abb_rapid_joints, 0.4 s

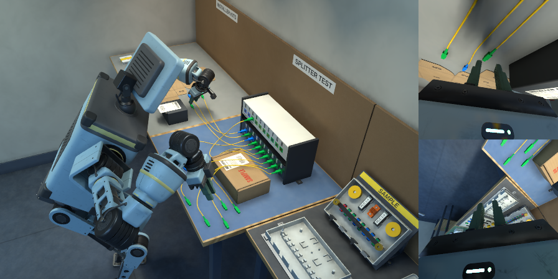R joints 157 75 -85 115 -85 108 -125, 449 -417 271, 37 -10 -92, 29 96 1, 19. L joints 144 74 -114 103 -96 111 -21, 415 522 51, -33 36 -87, -74 -67 0, 30. Torso joints 301. Base. Camera 391 -1278 1149, 5 79 -61, 100 -6 0
T_ROB_R: MoveAbsJ [157.4,75.4,-84.7,114.6,-84.8,107.6,-124.8], vmax, fine, tool0;
T_ROB_R: g_MoveTo 19.4;
T_ROB_L: MoveAbsJ [143.5,73.5,-114.2,102.9,-96.0,111.2,-21.4], vmax, fine, tool0;
T_ROB_L: g_MoveTo 29.6;
Set_torso [300.6];
Set_base [0.0,0.0,0.0];

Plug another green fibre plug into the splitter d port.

T_ROB_L: MoveAbsJ [143.2,74.6,-114.3,102.8,-96.7,110.9,-21.9], vmax, fine, tool0;
Set_base [-0.1,0.0,0.0];
